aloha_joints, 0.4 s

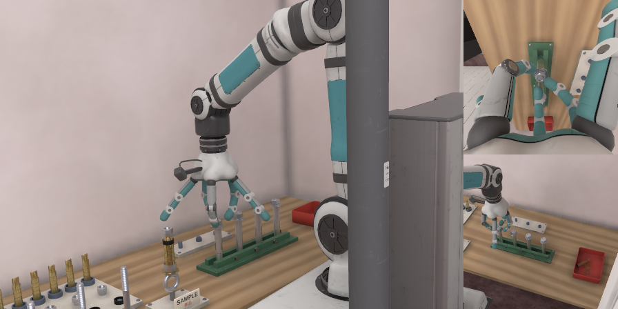R joints 9 -4 124 0 60 48, 439 -60 938, 0 0 -100, 53 -85 0, 29, tips 0 -27 147, 110 -36 131, 10 9 140, -20 19 146, -111 -36 131. Torso joints 538. Camera -417 850 1337, 65 -73 -20, -76 -65 -5
[0.162, -0.069, 2.169, 0.006, 1.040, 0.844, 0.18, 0.000, -0.027, 0.147, 0.110, -0.036, 0.131, 0.010, 0.009, 0.140, -0.020, 0.019, 0.146, -0.111, -0.036, 0.131, 0.538]

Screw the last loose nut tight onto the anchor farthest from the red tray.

[0.160, -0.065, 2.174, 0.004, 1.031, 0.836, 0.23, 0.000, -0.025, 0.147, 0.113, -0.036, 0.129, 0.016, 0.020, 0.147, -0.015, 0.021, 0.147, -0.113, -0.037, 0.129, 0.538]
